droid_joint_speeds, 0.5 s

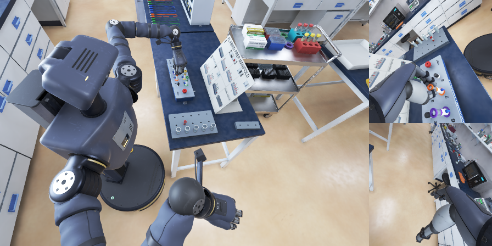R joints 105 53 -70 118 79 -98 62, 484 -201 1110, 0 0 -100, 100 0 0, 96, tips 15 -12 123, 21 106 124, 4 106 125, -13 107 122, -28 104 102. L joints 82 125 -89 104 130 -77 -83, 228 542 914, 0 0 -100, -56 83 0, 5, tips 15 -36 124, 24 -54 126, 6 -57 125, -10 -43 56, -22 -42 51. Torso joints 616. Base. Camera 349 -263 1663, -1 51 -86, 98 17 9

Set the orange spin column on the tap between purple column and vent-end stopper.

[0.00, 0.00, 0.00, 0.00, 0.00, 0.00, 0.00, 0.00, 0.000, 0.000, 0.000, 0.000, 0.000, 0.000, 0.000, 0.000, 0.000, 0.000, 0.000, 0.000, 0.000, 0.000, 0.000, 0.00, 0.00, 0.02, 0.00, 0.00, -0.01, 0.01, 0.90, -0.003, 0.024, 0.006, 0.002, -0.019, 0.005, 0.000, -0.016, 0.005, 0.000, 0.000, 0.000, 0.000, 0.000, 0.000, 0.000, 0.000, 0.000, 0.000]
